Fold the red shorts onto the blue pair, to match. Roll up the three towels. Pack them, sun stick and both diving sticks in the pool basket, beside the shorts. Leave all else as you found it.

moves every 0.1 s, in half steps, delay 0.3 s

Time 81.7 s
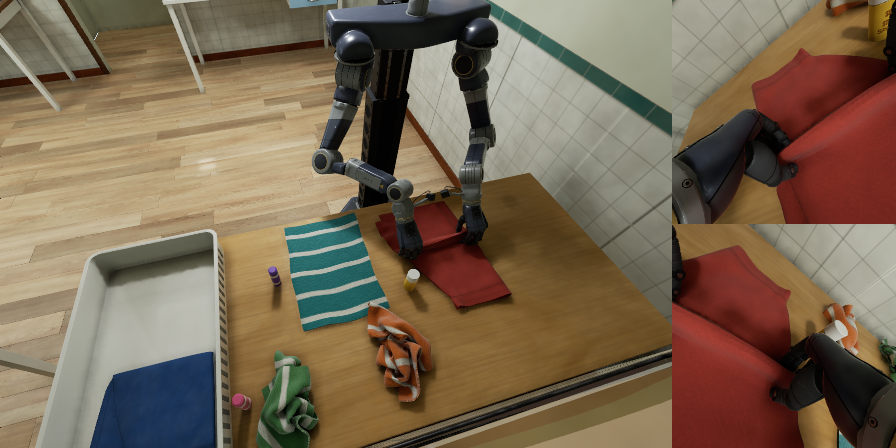C553 R562731391505600501528500404019t515523625i522557626m504557626r487549621l472550609e488689462 L611731406495600498472501596022t515477625i521442625m504437625r488441621l473450609e642693501

Rm500495500 Lt500497500i500505500m500505500r500505500
R498506502i500498500m500495500 Li500506499m500505500r500506500
Rt500517497i499493497m500497498 Li500506498m500506499
R498508502t502529492i498487494m500495496 L499508504m500506499r500504499
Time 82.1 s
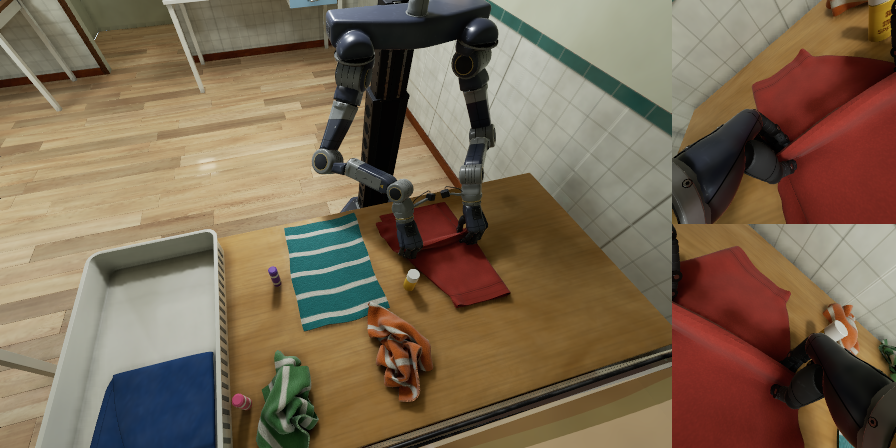C553 R562731391505600501528500404011t515525625i522551626m504551626r487547621l473549609e488689462 L611731405495600498472501596014t515473625i521447626m504442626r488447622l472451609e642693501

Rt503538486i497482492m501492495 Li500504499m500506500
L499506504m500505500
Rm501491496 Lm500506500
Lt501487497i499504498m500502498
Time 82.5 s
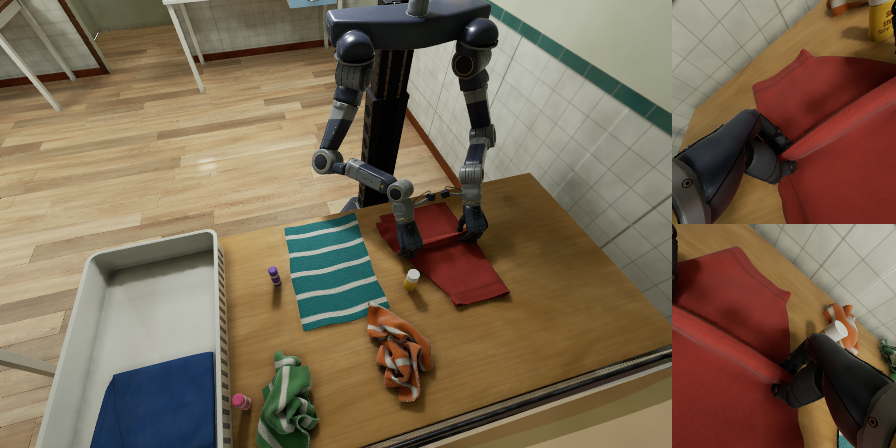C553 R562731391505600501528500404005t515528625i522547625m504550625r487547621l473549609e488689462 L611731405495600498472501596010t515474625i521450625m504447625r487452622l472451609e642693501

R498508502t503534486m500490495 L499508504t502474493i498510496m501505497
Lt503464487i498516493m501508496
Rt503534486 L500508502t504464486i498518492m501509496
R497508503 Lt504465485i499519491m501509495
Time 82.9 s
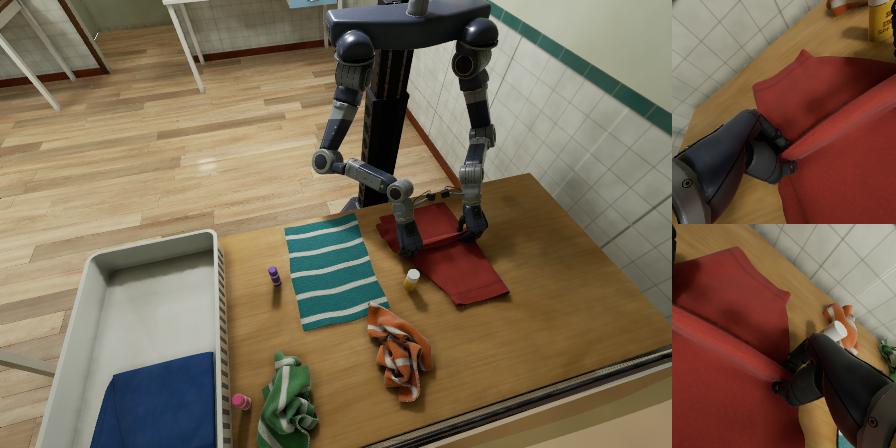C553 R562730391505600501528499404004t516530624i522548625m504550625r487547621l473549609e488689462 L611731405495600498472501596007t515472625i521450625m504450625r487453622l472451609e642693501

Rt503535486 L500508502t504464485m501510495
Rm502490495
Rm502489495
L500506502i498520491
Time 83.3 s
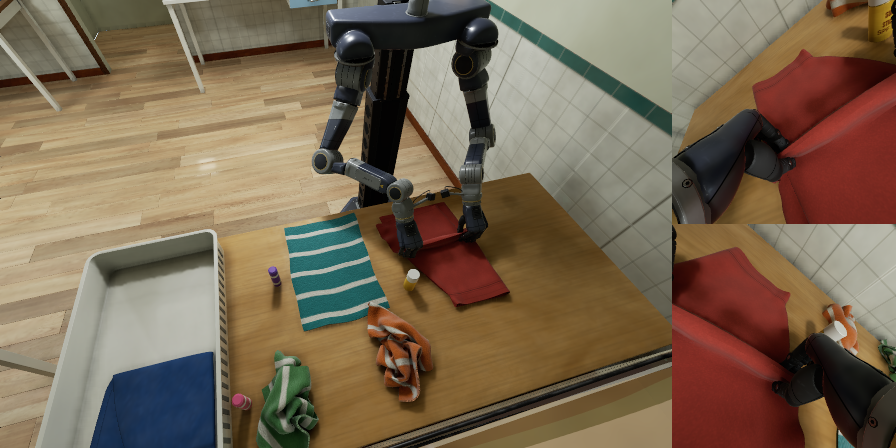C553 R562730391506600501529499404004t516531624i522549625m503550625r487547621l473549609e488689462 L611731406495600498472501596004t515469625i520450625m504450626r487452622l472451609e642693501

hold
hold
Lt504464485m502511495
hold
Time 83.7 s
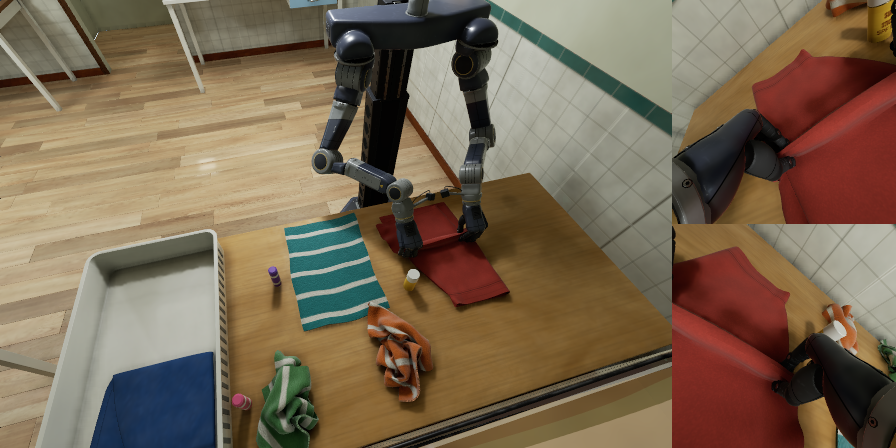C553 R562730391505600501528499404003t516531625i522549625m508549626r487547621l473549609e488689462 L611730406495600498472501596003t515469625i522451625m503450626r487452622l472451609e642693501

R500508502 Lm501511494
Lm499511494
hold
hold
hold
